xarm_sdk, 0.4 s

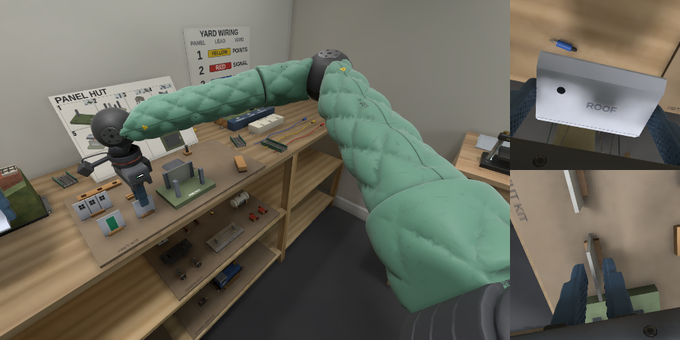R 693 -1 65, 0 0 -100, 95 31 0, 17. L 628 274 160, -16 -5 -98, 31 -95 0, 105. Camera 140 -41 481, 72 -41 -56, -49 -87 1
right.set_servo_cartesian([693.4, -1.2, 65.3, 179.9, 0.1, 108.2])
right.set_gripper_position(132)
left.set_servo_cartesian([628.5, 273.9, 159.9, 180.0, 10.0, 17.9])
left.set_gripper_position(813)

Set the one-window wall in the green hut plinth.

right.set_servo_cartesian([693.8, -1.3, 65.5, 180.0, 0.2, 108.2])
right.set_gripper_position(0)
left.set_servo_cartesian([628.3, 273.8, 160.3, 179.9, 9.9, 17.8])
left.set_gripper_position(736)
